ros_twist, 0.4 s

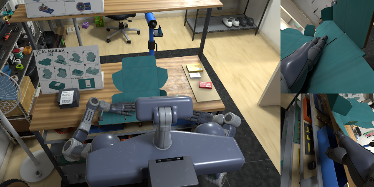R 378 -322 827, 33 2 -94, 50 85 19, 61, tips 20 72 107, 27 143 97, 4 153 102, -18 144 98, -39 124 84. L 514 129 817, 2 -41 -91, -3 91 -41, 30, tips 56 -104 74, 27 -144 96, 4 -154 101, -18 -145 97, -40 -125 83. Base. Camera -392 112 1926, 70 -6 -71, -11 -99 -2

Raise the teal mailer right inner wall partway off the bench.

right_twist: {linear: {x: 0.068, y: -0.008, z: 0.120}, angular: {x: -0.11, y: 0.08, z: 0.23}}
right_gripper: {position: 0.062}
right_thumb: {thumb_x: 0.000, thumb_y: 0.000, thumb_z: 0.000}
right_index: {index_x: 0.000, index_y: 0.000, index_z: 0.000}
right_middle: {middle_x: 0.000, middle_y: 0.000, middle_z: 0.000}
right_ring: {ring_x: 0.002, ring_y: 0.001, ring_z: -0.001}
right_little: {little_x: 0.000, little_y: 0.000, little_z: 0.000}
left_twist: {linear: {x: 0.000, y: 0.000, z: 0.000}, angular: {x: 0.00, y: 0.00, z: 0.00}}
left_gripper: {position: 0.015}
left_thumb: {thumb_x: 0.000, thumb_y: 0.000, thumb_z: 0.000}
left_index: {index_x: 0.000, index_y: 0.003, index_z: 0.001}
left_middle: {middle_x: 0.000, middle_y: 0.000, middle_z: 0.000}
left_ring: {ring_x: 0.000, ring_y: 0.003, ring_z: 0.001}
left_little: {little_x: 0.000, little_y: 0.000, little_z: 0.000}
cmd_vel: {linear: {x: 0.000, y: 0.000}, angular: {z: 0.000}}
